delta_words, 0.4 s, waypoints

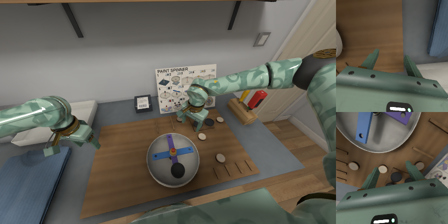R 115 461 340, -1 100 -2, -75 1 66, 73. L -331 435 217, 0 100 1, -99 0 15, 70. Base. Head -12 47. Camera 603, 0 73 68, 100 0 0

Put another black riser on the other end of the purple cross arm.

R right 52 down 51 away 140 ccw 12 L right 0 B500500500
